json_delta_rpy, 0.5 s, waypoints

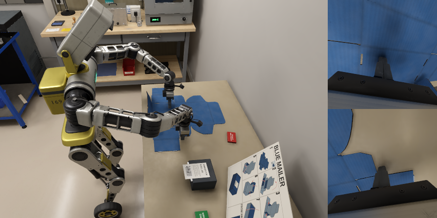R 526 -153 12, 0 0 -100, -14 -99 0, 0. L 508 121 15, -3 -26 -97, -14 -96 26, 0. Base. Camera 276 -885 945, 14 72 -68, 98 -19 0

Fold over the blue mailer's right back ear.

{"right": {"position": {"x": 2.5, "y": 14.4, "z": 11.9}, "rotation": {"roll": 0.1, "pitch": 0.1, "yaw": 0.1}}, "left": {"position": {"x": -2.9, "y": 0.8, "z": -10.1}, "rotation": {"roll": 0.2, "pitch": 0.7, "yaw": -0.1}, "grip": 0.05}}
